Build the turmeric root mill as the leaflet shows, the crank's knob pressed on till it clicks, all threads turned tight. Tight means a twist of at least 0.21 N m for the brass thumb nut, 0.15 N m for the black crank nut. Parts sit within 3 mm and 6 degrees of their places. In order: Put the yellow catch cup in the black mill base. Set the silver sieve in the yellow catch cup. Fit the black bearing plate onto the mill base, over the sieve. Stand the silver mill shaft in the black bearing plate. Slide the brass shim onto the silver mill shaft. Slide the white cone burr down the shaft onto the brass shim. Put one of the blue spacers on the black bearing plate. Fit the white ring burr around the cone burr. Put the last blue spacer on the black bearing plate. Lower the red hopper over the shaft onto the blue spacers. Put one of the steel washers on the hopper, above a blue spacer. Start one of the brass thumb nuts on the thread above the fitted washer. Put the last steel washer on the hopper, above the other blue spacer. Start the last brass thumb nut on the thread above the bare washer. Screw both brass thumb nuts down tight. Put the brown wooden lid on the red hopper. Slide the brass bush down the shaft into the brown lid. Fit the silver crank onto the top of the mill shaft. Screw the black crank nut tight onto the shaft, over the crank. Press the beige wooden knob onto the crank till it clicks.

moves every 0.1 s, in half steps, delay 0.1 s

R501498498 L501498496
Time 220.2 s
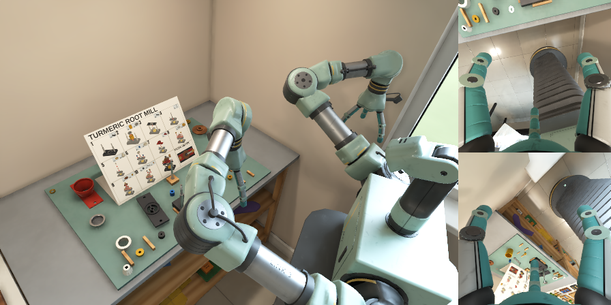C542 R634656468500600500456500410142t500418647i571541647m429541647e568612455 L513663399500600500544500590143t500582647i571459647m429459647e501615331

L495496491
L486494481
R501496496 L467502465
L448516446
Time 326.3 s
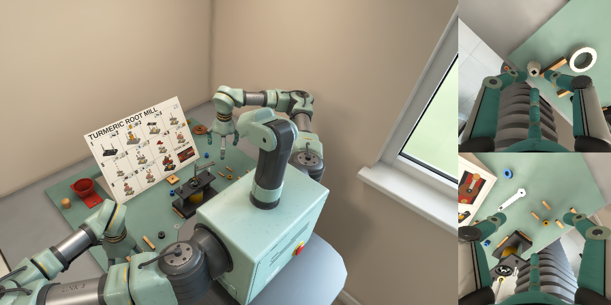C542 R512707490500600500587500450102t500441647i551530647m449530646e582652492 L437729373500600501440500580033t500527646i520488646m480489646e402666311

L501540498
L501538498
L501528498
L502514499
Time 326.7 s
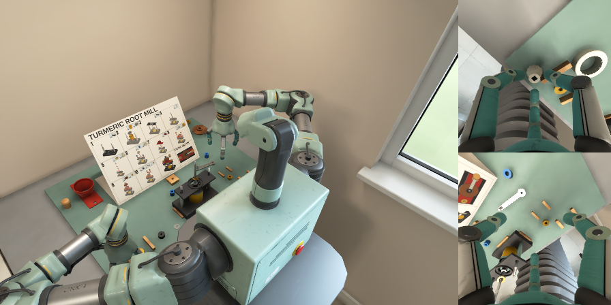C542 R512707490500600500587500450102t500441647i551530647m449530646e582652492 L437735372500600499440501580037t500527647i523487647m477487647e403670312

hold
L502500499
hold
hold
Lt500499500i499501500m501501500
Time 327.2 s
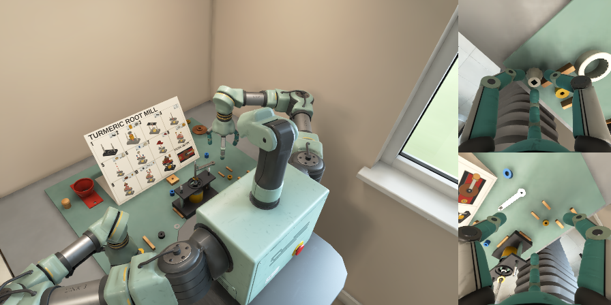C542 R512707490500600500587500450102t500441647i551530647m449530646e583652492 L437737372500600500440500580038t500527647i523486647m477487647e403671312

Lt500495500i495503500m504503500
hold
Lt500495500i495503500m505503500
Lt500495500i495503500m505502500
Lt500495500i495503500m505502500
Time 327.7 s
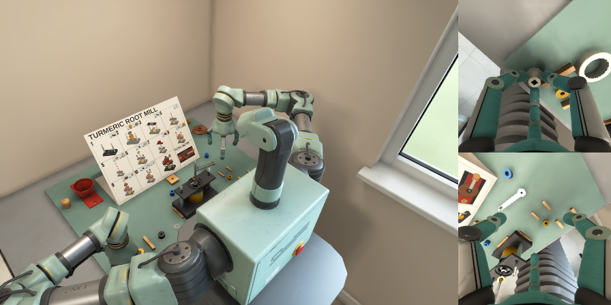C542 R512707490500600500587500450102t500441647i551530647m449530646e583652492 L437737372500600500440500580026t500521647i518490647m482490647e403671312

Lt500495500i498502500m505503500
Lt500501500i500500499m505503500
Lt500496498i494504497m504503498
Lt500491496i488508494m509506494
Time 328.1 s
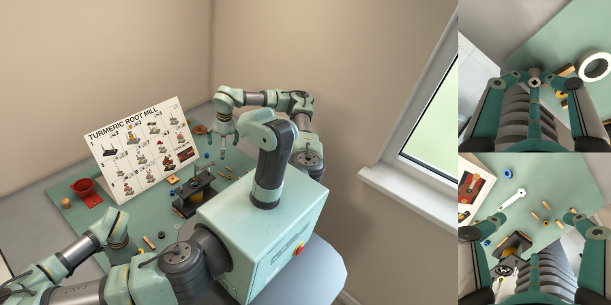C542 R512707490500600500587500450102t500441647i551530647m449530646e583652492 L437737372500600500440500580022t500519647i517490647m486491648e403671312

Lt500489495i486508493m510506493
L502488499
L503472503
L514450519i488508494
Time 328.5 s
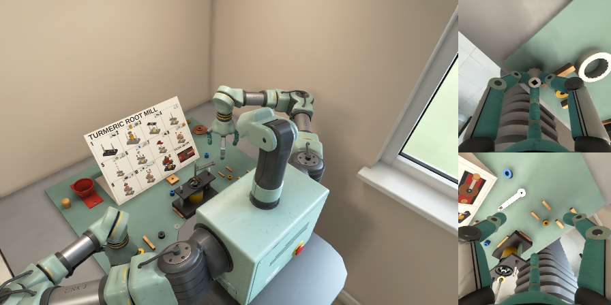C542 R512707490500600500587500450102t500441647i551530647m449530646e582652492 L437737372500600499440501580019t500518646i515491647m486492646e403671312

L528432540m510506495
L548418568t500490496m510506495
L562410589i491505495m507504497
L572408602500502500500t500496499i494503497m506503497
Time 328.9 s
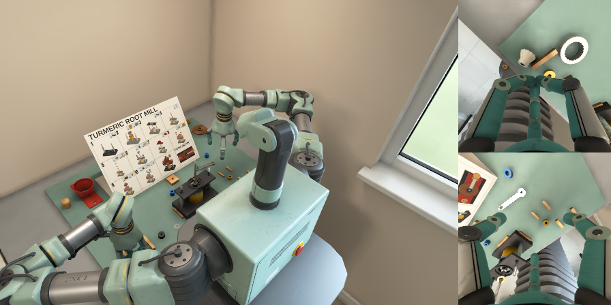C542 R512706490500600500587500450102t500441647i551530647m449530646e582652492 L442725380500600500440500580000t500509643i507497643m493497642e402667321

L574414602t500503503i503498504m496497504
L553440570t500502503i502498504m497498504
Lt500500503i501499503m499499504
Lt500497501i497501501m502501501
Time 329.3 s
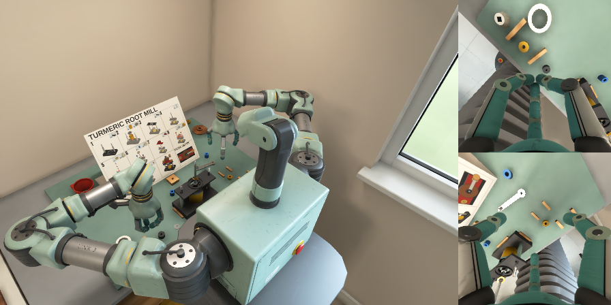C542 R512707491500600500587500450102t500441647i551530647m449530646e582652492 L453712397500600499441500581005t500511646i509495646m491495646e403661347

Lt500496500i496502500m504502500
L499498496t500495500i496503500m505503500
Lt500497499i496502498m504502498
Lt500495498i494503497m506503497
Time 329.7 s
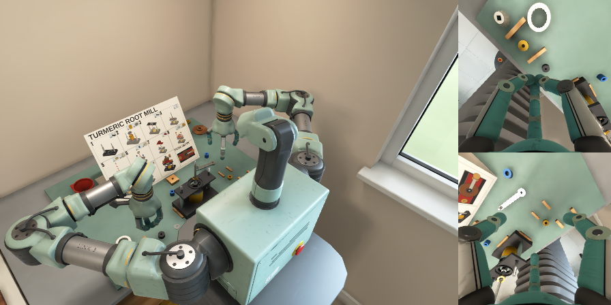C542 R512706490500600500587500450102t500441647i551530647m449530646e583652492 L453712396500600500441500581000t500508647i507496648m493496648e403661348

Li493504496
Lt500495498m506503497
Li494504497
L495498489t500499499i497502498m503501498
L484498482t500508499i506496499m494496499
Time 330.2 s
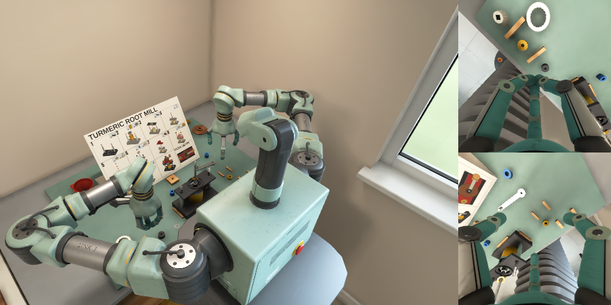C542 R512707490500600500587500450102t500441647i551530647m449530646e583652492 L453712397500600500441500581000t500507647i506496647m493496647e403661349

L467510465500506500500t500517500i515492500m486492500
L451524451500516500500t500517500i516491500m485491500
L436546433500532500500
L425558424500546500500
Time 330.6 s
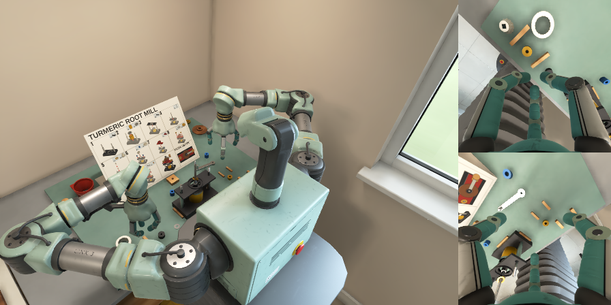C542 R512707491500600500587500450102t500441647i551530647m449530646e583652492 L449713392500600500444500583025t500522647i517490647m483490647e402661341

L424562422500548500500
L431556432502542501500
L448544448502530501500
L465530464501520502500
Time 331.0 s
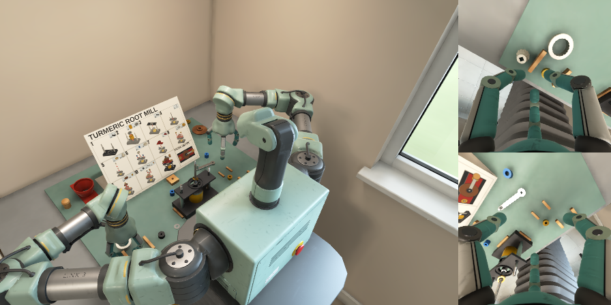C542 R512706490500600500587500450102t500441647i551530647m449530646e583652492 L436724379500600500467500594037t500526647i523487647m478487647e401662319

L480516481
L491506490500504500500
R502498499 L499500496500502500500
hold
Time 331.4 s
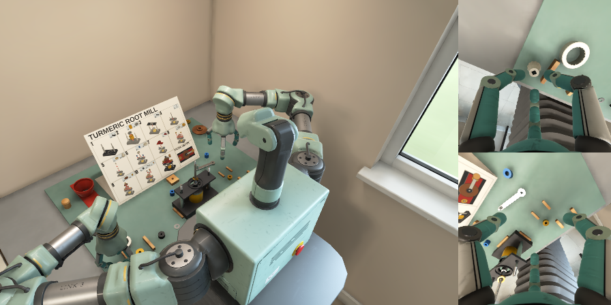C542 R512707490500600500587500450102t500441647i551530647m449530646e582652492 L431728375500600500476500597037t500526647i523487647m477487647e402663311

hold
L502510499
L502524499
L502538499
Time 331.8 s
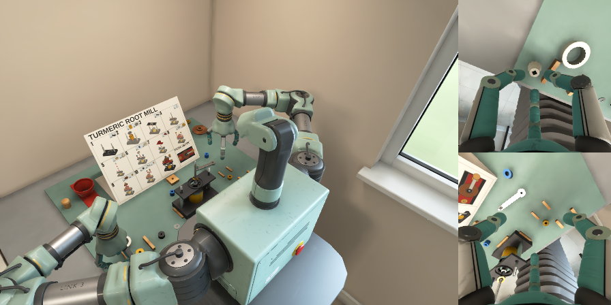C542 R512707490500600500587500450102t500441647i551530647m449530646e583652492 L431729374500600500476500597037t500526647i523487647m477487647e402663311

L502540499
L501534498
L501524498
hold
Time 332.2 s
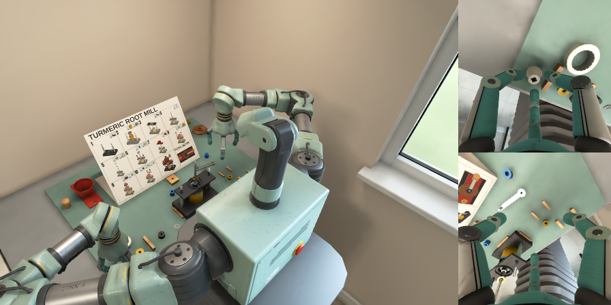C542 R512707490500600500587500450102t500441647i551530647m449530646e583652492 L431736375500600500476500597037t500526647i523487647m477487647e402667311

hold
hold
Lt500496500i496502500m504502500
Lt500495500i495503500m504503500
Lt500495500m504503500
